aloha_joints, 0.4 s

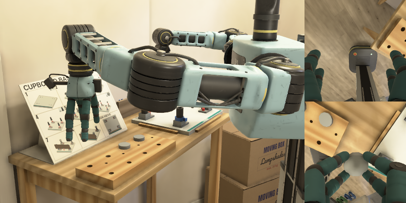R joints 83 102 -75 125 -85 95 -66, 336 -415 162, 1 1 -100, -1 -100 -1, 21, tips 19 -17 130, 19 20 130, -19 20 131, -19 -17 130. L joints 98 31 -85 86 -84 99 -35, 513 122 208, 0 0 -100, 0 -100 0, 112, tips 19 66 131, 19 -66 131, -19 -66 131, -19 66 131. Torso joints 737. Base. Camera 287 961 512, 6 -96 -27, -100 -6 0
[1.704, 0.542, -1.490, 1.493, -1.467, 1.728, -0.607, 1.00, 0.019, 0.066, 0.131, 0.019, -0.066, 0.131, -0.019, -0.066, 0.131, -0.019, 0.066, 0.131, 1.440, 1.774, -1.316, 2.178, -1.476, 1.649, -1.149, 0.19, 0.019, -0.017, 0.130, 0.019, 0.020, 0.130, -0.019, 0.020, 0.131, -0.019, -0.017, 0.130, 0.737, 0.000, 0.000, 0.000]

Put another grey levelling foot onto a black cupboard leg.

[1.705, 0.540, -1.490, 1.489, -1.467, 1.730, -0.609, 1.00, 0.019, 0.066, 0.131, 0.019, -0.066, 0.131, -0.019, -0.066, 0.131, -0.019, 0.066, 0.131, 1.484, 2.086, -1.395, 2.074, -1.481, 1.634, -2.275, 0.05, 0.018, -0.006, 0.126, 0.020, 0.002, 0.123, -0.018, 0.001, 0.124, -0.018, 0.000, 0.124, 0.736, 0.000, 0.000, 0.000]
